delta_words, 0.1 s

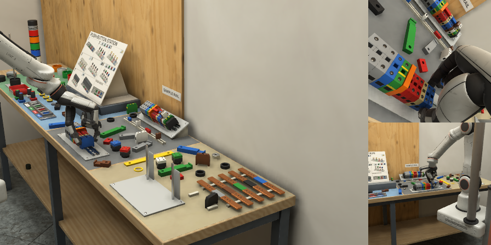R -368 708 1757, 14 96 -23, 88 -1 48, 26, tips 16 34 176, 22 98 178, 9 64 89, -14 61 79, -31 59 73. Base. Camera 1532, 0 34 94, 100 0 0

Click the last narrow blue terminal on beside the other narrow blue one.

R left 2 down 10 near 1 tipaway 0 close 15t503528493i504472492m500500500r500500500l501500500 B500500500
